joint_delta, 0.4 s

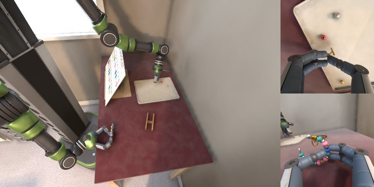R joints 17 -3 36 93 -91 -52, 407 -95 37, 85 52 -2, 52 -85 -8, 5, tips 0 -11 129, 12 11 131, -12 12 130. L joints 31 21 55 32 -93 60, 507 418 31, 0 7 -100, 7 -99 -7, 0, tips 0 8 129, 12 -8 130, -12 -5 129. Torso joints 755. Base. Camera 625 -303 732, -20 61 -77, 94 35 2

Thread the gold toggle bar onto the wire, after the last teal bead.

R500500500500500500495t500503499i500495497m500495497 Lt500499499i500503499m500500500 B500500500
